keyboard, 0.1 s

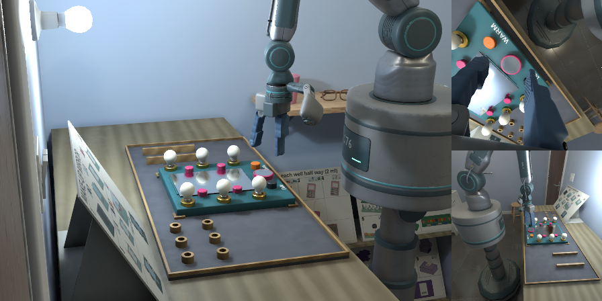R 143 544 1537, 2 100 -2, 75 -3 -65, 65. Base. Camera 663, 0 34 94, 100 -1 0

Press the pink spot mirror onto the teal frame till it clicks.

> d8 r17 w1 z5
